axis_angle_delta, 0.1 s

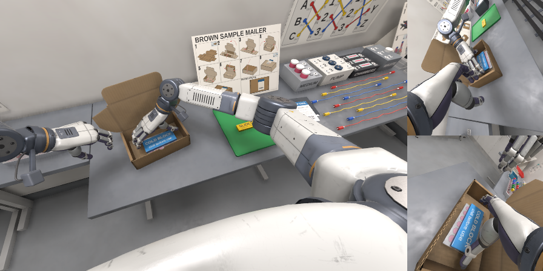R 543 26 41, 0 0 -100, -21 98 0, 96, tips 15 -34 108, 21 127 109, 4 128 110, -12 128 107, -30 122 87. L 480 202 147, 18 1 -98, -35 94 -6, 45, tips 15 -17 125, 24 -77 125, 6 -77 125, -10 -40 66, -22 -39 60. Base. Head -19 55. Camera 119 -23 613, 55 -18 -82, -32 -95 0

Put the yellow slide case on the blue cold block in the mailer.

right position: -0.1 -0.2 4.9; rotation: -0.10 0.05 -0.99 0.5; thumb: 0.0 0.0 0.0; index: 0.0 0.0 0.0; middle: 0.0 0.0 0.0; ring: 0.0 0.0 0.0; little: 0.0 0.1 -0.1
left position: 0.0 0.0 0.0; gripper: 4.6; thumb: 0.0 0.0 0.0; index: 0.0 0.0 0.0; middle: 0.0 0.0 0.0; ring: 0.0 0.0 0.0; little: 0.0 -0.1 0.0
base: 0.0 0.0 0.0
